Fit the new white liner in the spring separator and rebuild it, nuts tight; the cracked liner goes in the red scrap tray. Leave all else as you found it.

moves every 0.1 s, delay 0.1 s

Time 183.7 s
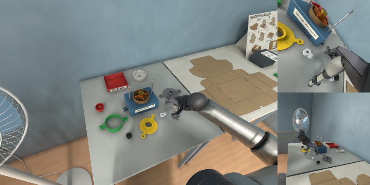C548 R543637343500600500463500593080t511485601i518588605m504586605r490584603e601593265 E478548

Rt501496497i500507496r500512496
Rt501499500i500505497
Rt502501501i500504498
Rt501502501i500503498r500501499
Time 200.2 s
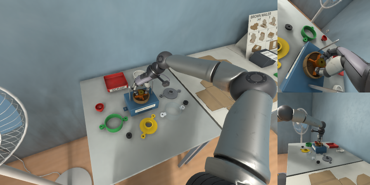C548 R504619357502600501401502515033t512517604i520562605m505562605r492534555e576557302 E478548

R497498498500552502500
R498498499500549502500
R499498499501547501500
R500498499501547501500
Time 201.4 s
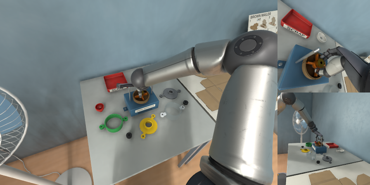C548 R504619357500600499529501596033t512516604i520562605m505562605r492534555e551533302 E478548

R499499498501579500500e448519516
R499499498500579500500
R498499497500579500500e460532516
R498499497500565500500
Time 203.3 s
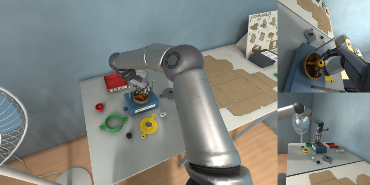C548 R504619357500600501598500481023t513521604i520557605m506556605r492534555e526544310 E478548

R500499500500496500500t501513497i499493499
R500499500500477500500i499493498m500494498r500500498
R500499501499455500500r500500498e518481492
R500499500500438499500t501514496m500493497r500500498
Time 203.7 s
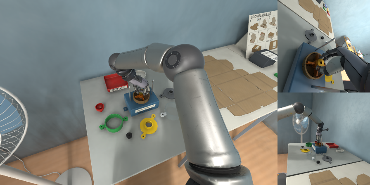C548 R504619357500600500599500487020t513523604i519556605m505555605r492534552e527543310 E478548

R500499500500429499500t501516495i499492498m499492497r500500498e537475487
R500499500500426500500t502519494r500500498
R500499500500425500500t502520494i499491498m500492497r500501498
R500499500500426500500r500501498e556490485
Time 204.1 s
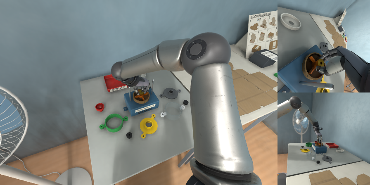C548 R504619357500600500583500556019t512523604i519555605m504554605r492534550e537535306 E478548

R499499499500428500500
R499499499500434500500
R499499499500441500500t502520493i499492497r500501499
R499499499501446500500e542511490
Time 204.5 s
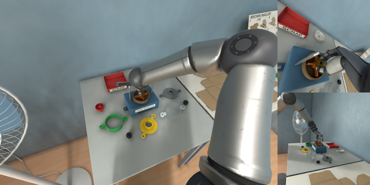C548 R504619357500600499518501598019t513523604i520555605m505554605r492535548e554533301 E478548

R499500499500450500500
R499500499500452500500
R499499500501455500500e525517497
R499499500501456500500e531532500
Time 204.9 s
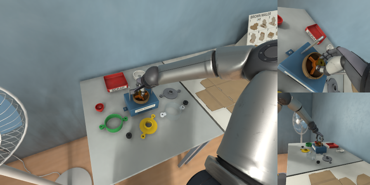C548 R504619357500600499461501592019t513524604i520556605m505555605r492536547e565536298 E478548

R499499500501456501500
R499499500501454500500
R499499500501453500500
R499499499501450500500
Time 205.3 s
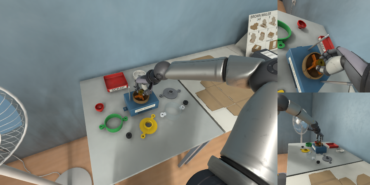C548 R504619357500600499423501563019t513523604i520556605m505555605r492536547e575547299 E478548

R499499499500448501500
R499499499500443501500
R499499499500436501500t500518494
R499499499500430501500
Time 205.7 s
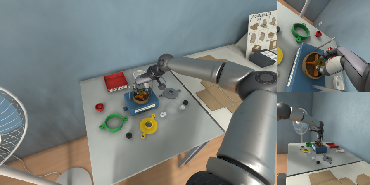C548 R504619357501600500401501513019t513524604i520556605m505555605r492536547e575557303 E478548

R499499499500426501500
R499499498500425501500
R499499498500425501500
R499499498499437500500
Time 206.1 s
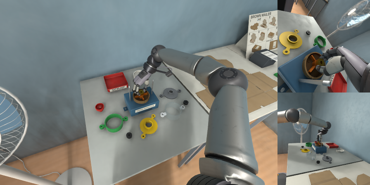C548 R504619357501600500421501439019t513524604i520556605m505555605r492536547e558561312 E478548

R499498498499460500500
hold
R500499498500493500500
hold
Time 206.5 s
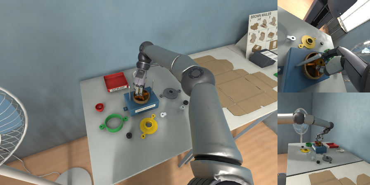C548 R504619357500600499464499407019t513523604i520556605m505555605r492536547e543564316 E478548

hold
hold
R500499499501504499500t500514496i499494498m500494497
R500499499501510499500t500505499i500498499m500498499e512501498
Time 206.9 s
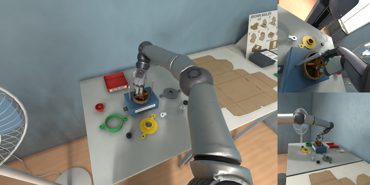C548 R504619357499600499467499406019t513523604i520556605m505554605r492536547e542564316 E478548

R500499499501529499500t500499500i500501500m500501500
R501499499501549500500t500498500i500502500m500502500
R501499499500564500500t500497500i500503500m500503500
R501498499500571501500t501496500i500504500m500504500
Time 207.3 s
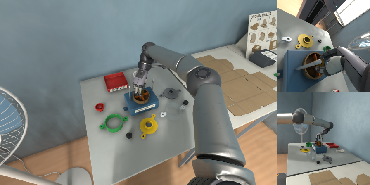C548 R504619357501600501444501417023t512521604i520557605m505556605r492536547e550563315 E478548

R500498499500574501500i500505500m500505500r500499504e564491471
R499498498500573501500t500497500i500503500r500498505
R498498498500566502500r500498506
R498497498500558502500r500499505
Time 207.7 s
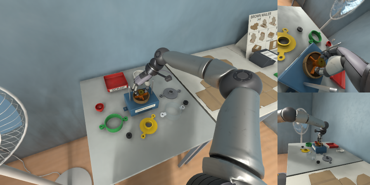C548 R504619357502600500400502491032t513517604i520562605m505562605r492534551e573559305 E478548

R498498499501552502500
R498498499501549502500
R498499499501547502500r500500501
R498498498500546501500e481454491
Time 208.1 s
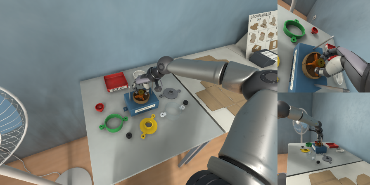C548 R504619357502600500409501542033t513516604i520562605m505562605r492534555e577553300 E478548

R499498498500545501500e473454493
R500498499500544501500e472463496
R500499500500545501500
R500499501501547501500
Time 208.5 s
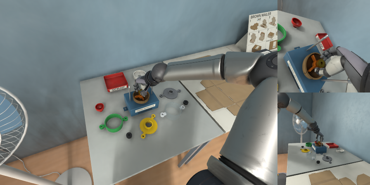C548 R504619357501600500440501580033t513516604i520562605m505562605r492534555e570539298 E478548

R500499501501550501500e471488507
R499498501501553500500
R499498500501558500500
R499499500501564500500
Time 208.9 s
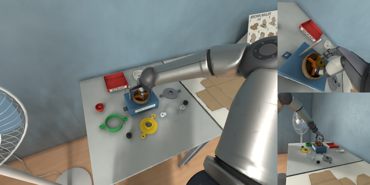C548 R504619357500600499490501599033t513516604i520562605m505562605r492534555e561534299 E478548

R499499499501569500500e445500515
R498499499501572500500
R499499498501573500500e449515516
R498499498501573500500
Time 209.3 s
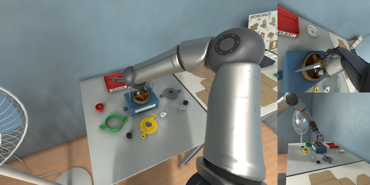C548 R505619357500600500559500580033t513516604i520562605m505562605r492534555e544533304 E478548

R498500497500573500500
R498499498500573500500e465532515
R498499498500558500500
R499499498500536500500
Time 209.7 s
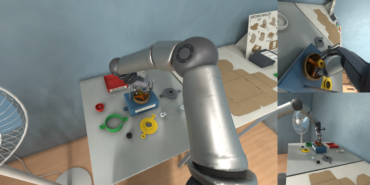C548 R504619357500600500599500511033t513516604i520562605m505562605r492534555e530540308 E478548

R499499498500516500500
hold
hold
hold
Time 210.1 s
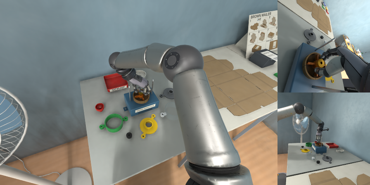C548 R504618357500600500598500480033t513516604i520562605m505562605r492534555e526545310 E478548

Rt500505500i500496500m500496500
hold
R500499499m500496500
Rt500504500i500497500m500496500
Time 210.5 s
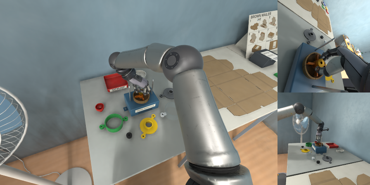C548 R504619357500600500598500480026t513520604i520559605m505559605r492534555e526545310 E478548

Ri500497500m500496500
Rt500499500i500497500m500495500
Ri500497501m500501500
Rt500501500i500501501m500499500
Rt500509498i499498499m500496498r500500499
Rt501516496i499494498m499492497r500500497
R500499499500495500500t501511497i499496498m500494498
R500499499500475500500t501512497i499495499m500493498
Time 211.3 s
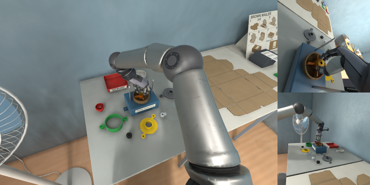C548 R504619357500600500598500480020t513523604i520556605m505556605r492534554e526545310 E478548

R501499499500454499500t501513497r500500498e518478491
R501499499500437499500r500500498
R500499499500429499500r500500498e537474487
R500499499500427500500t500516495i500495498m500493497r500500498
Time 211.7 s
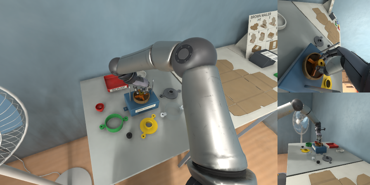C548 R505619357500600500596500528020t513522604i519555605m505555605r492534551e531539308 E478548

R500499499499426500500t500518494i500494498m500492497r500500498
R500499499499426500500t500520494r500501498e557490485
R500499499500427500500r500501498
R500499499500433500500m499492497
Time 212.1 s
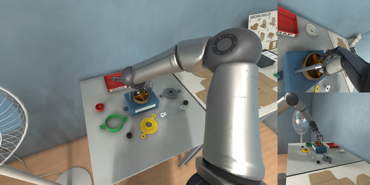C548 R504619357500600499545501589019t513523604i520555605m506555605r492534549e545533303 E478548

R500499499501440500500r500501499
R500499499501446500500e542512489
R500499499500450500500
R500499499500452500500
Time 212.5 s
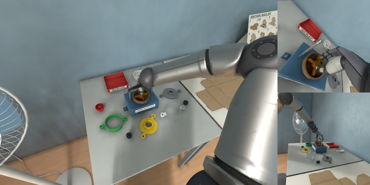C548 R504619357501600499479501598019t513524604i520556605m505555605r492535547e561534299 E478548

R500499500500454501500t499515495r500501499e528520497
R499499500501455501500t500517494i498491498m500490496e533535501
R500499500501454501500t500514495i499493498m500491496
R500499500501453501500t500511497i499495499m501493498
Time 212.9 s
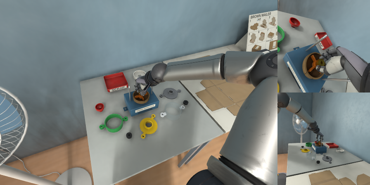C548 R504619357501600499434501575019t513524604i520556605m504556605r492536547e571540298 E478548

R500499500501451500500
R500499500500450500500
R500499500500447501500t500514495i499494498m500492497
R500499499500441501500t500516495i499493498m499491497
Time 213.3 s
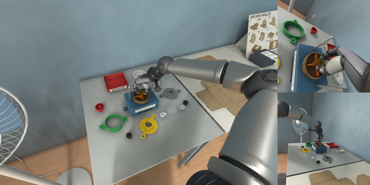C548 R504619357502600499405502532020t513523604i520556605m506556605r492536547e577554301 E478548

R499499499500434501500t500518494i499492498m499490496
R499499499500429501500
R498499499500427501500
R499499499500426501500
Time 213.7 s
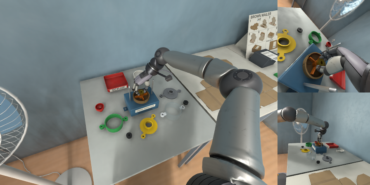C548 R505619357502600500408501462019t513524604i520556605m505556605r492536547e567560308 E478548

R499499499500427501500
R499498498499444501500
R499498498499466500500
hold
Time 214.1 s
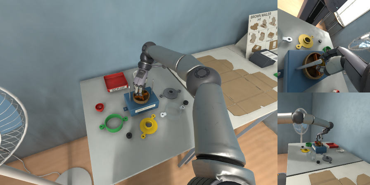C548 R504618357500600500457500410019t513524604i520556605m505556605r492536547e547563315 E478548

hold
hold
hold
R500499498500504500500t500511497i499496499m500494498
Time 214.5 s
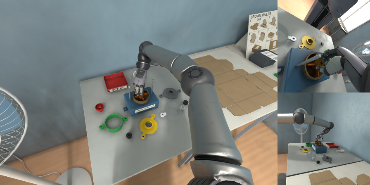C548 R504618357500600499464500407019t513524604i520555605m505555605r492536547e543564316 E478548

R500499499500511500500t500502500i500499500m500499500e512503499
R500499499501531500500t500499500i500501500m500501500
R500499499501551500500t500498500i500503500m500503500
R500499499501568500500t501497500i500504500m500504500
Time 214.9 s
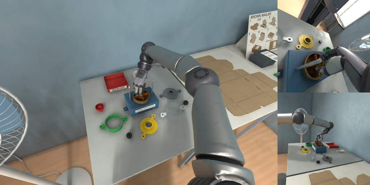C548 R504619357501600500448500415022t512521604i520556605m505557605r492536547e547564315 E478548

R500498499500575500500t501496500i500505500m500505500r500499501
R499498499500576501500t500496500m500504500r500499504
R499498498500574501500e553487468
R498498498500567502500r500499505
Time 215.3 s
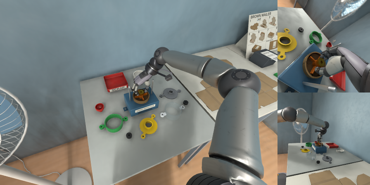C548 R505619357502600500402502479031t513518604i520562605m505562605r492535549e566560308 E478548

R498498498501560502500t500499500r500499505
R498498498501554502500m501500500
R498498498501551502500r500499503
R497498498500547502500e478447489
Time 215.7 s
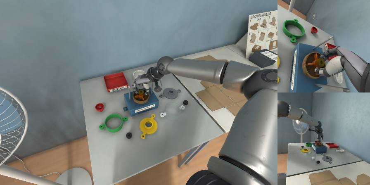C548 R504619357502600500410502544033t512517604i520562605m505563605r492534554e576554300 E478548

R498498499500544501500e455433490
R500498500500541501500e433427488
R502498500500539501500e431439488
R502498500500538501500
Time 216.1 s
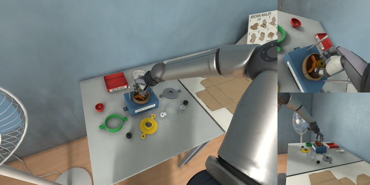C548 R504619357501600500441501581033t512517604i520562605m506563605r492533555e565535297 E478548

R501499500500539500500
R500499500501544500500
R499499501501552500500
R499499500501562500500
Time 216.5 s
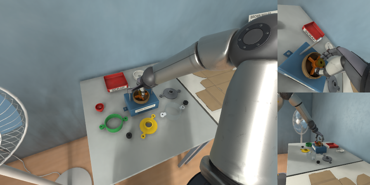C548 R504619357501600499482501598033t512517604i520562605m506563605r492533555e550525295 E478548

R499499500501570500500e450503509
R499499499501575500500
R499499498501577500500e450518514
R498500497500578500500
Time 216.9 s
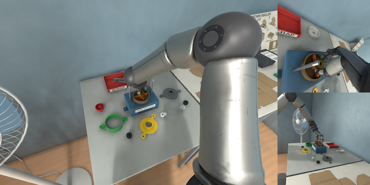C548 R505618358500600500555500583033t512517604i520562605m506563605r492533555e536525298 E478548

R498500497500578500500e461532519
R498500497500578500500
R498500497499567499500
R498499497499544499500e488525512
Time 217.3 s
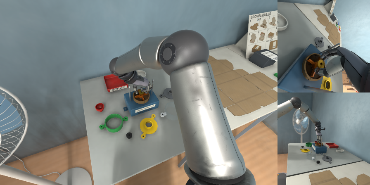C548 R505618357500600500599500511033t512516604i520562605m506563605r492533555e523534303 E478548

hold
R500498498500507500500
hold
R500499499
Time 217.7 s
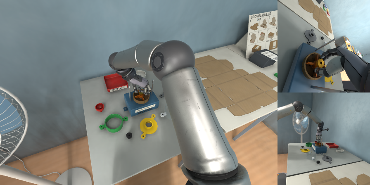C548 R504618357500600499599500483033t512516604i520562605m506563605r492533555e519540306 E478548

Rt500503500i499497500m500496500
Rt500505500i499495500m500495500
Rm500495500
Rt500504500i500495500m500495500
Rt500502500i500495500m500495500
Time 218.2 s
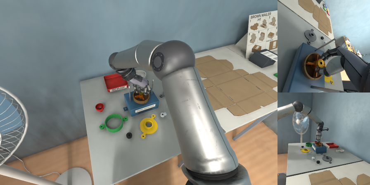C548 R504618357500600499599500483025t512520604i520558605m506558605r492533555e519540306 E478548

Rt500499500i500495500m500495500
Rt500504499i500499499m500498499
Rt501513497i499496499m499496498r500501498
Rt502520494i499493497m499493496r500500497
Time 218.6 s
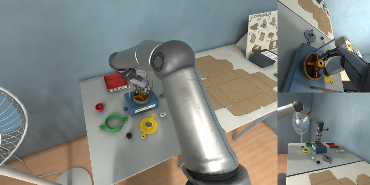C548 R504618357500600499599500483023t512520605i520555606m506555606r492533555e519540306 E478548

Rt502521494i499491497m499491496
R500499499500498500500i499490497m500490496r500500498
R500499499501479500500r500500498
R500499500501455500500r500500498e513474487
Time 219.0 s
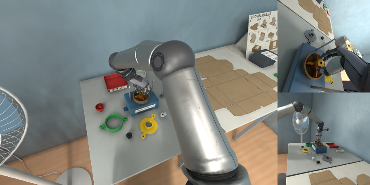C548 R504618357500600499599500484020t512522604i520555605m505555605r492534552e519540306 E478548

R500499500501435500500r500500498
R500499500500426500500e531465480
R500499499500423500500t503520494r500500498
R499499499500422500500e545475483
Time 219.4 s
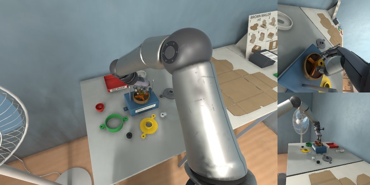C548 R505619357500600501592500540019t512522604i520554605m505554605r492534550e525531302 E478548

R499499499500424500500
R499499499500426500500m500493497r500501499
R499499498500432499500e551497492
R499499498500440499500
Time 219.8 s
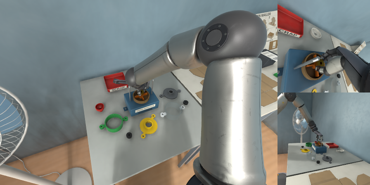C548 R504618357500600500531500595019t513522605i520554605m505553605r492534549e539524297 E478548

R499499498501450500500
R499500499501459500500t500520493r500501499
R499500498500464500500e509501497
R499499499500468500500
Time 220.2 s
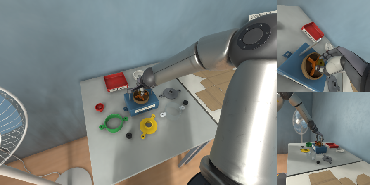C548 R504619357500600500471500596019t514523604i520555605m506554605r492535548e551525295 E478548

R499499500501469500500
R499499500501470500500t501518494i498489497m499490496
R499499500501468500500
R499499499500463500500
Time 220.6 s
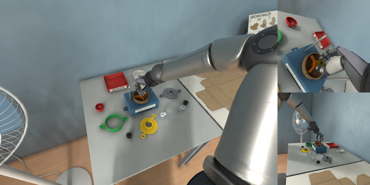C548 R504618357500600500440500580019t513523604i520555605m505555605r492536547e561530296 E478548

R500499499500457500500
R500499500500452500500
R501499499501448500500
R500499499501442500500
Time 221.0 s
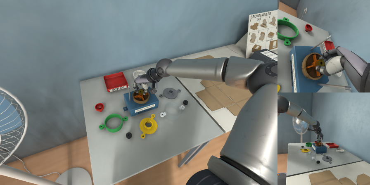C548 R504618357501600500412501547019t513523604i520555605m505554605r492536547e575550300 E478548

R500499499501435501500
R500499499500428501500
R499499499500424501500
R499499499500422500500
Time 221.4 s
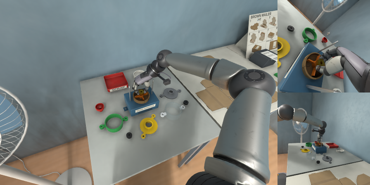C548 R504618357501600500402501482019t513523604i520555605m505555605r492536547e570558306 E478548

R499499499500427500500
R499499499500448500500
hold
R499499498500489500500
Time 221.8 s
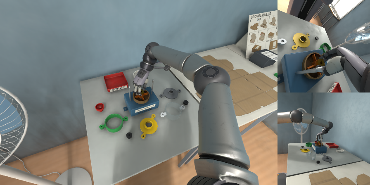C548 R504618357500600500444500417019t513523604i520555605m505555605r492536547e550562315 E478548

hold
hold
Rt499517494m500492497
R500499499500503500500t499509498i499495499m500496499
